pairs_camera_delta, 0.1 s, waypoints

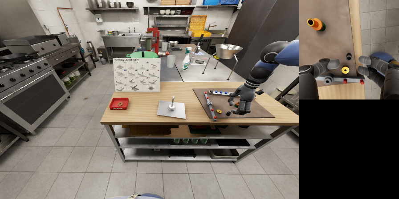R 556 61 667, 0 76 65, -19 64 -75, 47, tips 0 -35 159, 15 34 161, -15 34 161. Base. Camera 1410, -1 -76 -65

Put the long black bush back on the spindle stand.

position x=+0 y=+4 z=+3 rotation rx=+0.1 ry=+0.1 rz=+0.0 grip=-7 thumb thumb_x=+0 thumb_y=+3 thumb_z=+0 index index_x=+0 index_y=-3 index_z=-1 middle middle_x=+0 middle_y=-5 middle_z=-1 | base forward=+0 left=+1 turn_left=+0.0
